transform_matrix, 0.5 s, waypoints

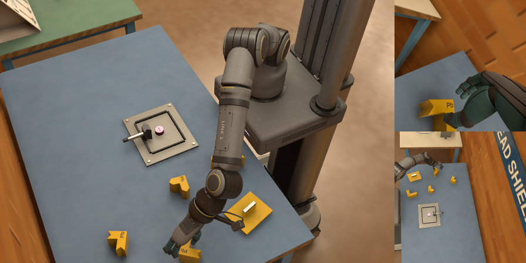R 496 366 67, 1 -8 -100, 99 14 0, 39, tips 13 14 105, 18 65 106, 4 65 105. Base. Camera 678 812 1082, -28 -57 -77, -90 44 0
matrix: -0.140 0.990 0.013 0.496 0.987 0.141 -0.081 0.366 -0.082 0.002 -0.997 0.067; gripper: 0.039; thumb: 0.013 0.014 0.105; index: 0.018 0.065 0.106; middle: 0.004 0.065 0.105
base: 0.000 0.000 0.000

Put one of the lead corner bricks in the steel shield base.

matrix: -0.140 0.990 0.013 0.495 0.987 0.140 -0.080 0.365 -0.081 0.002 -0.997 0.031; gripper: 0.022; thumb: 0.013 0.022 0.105; index: 0.018 0.057 0.106; middle: 0.004 0.055 0.105
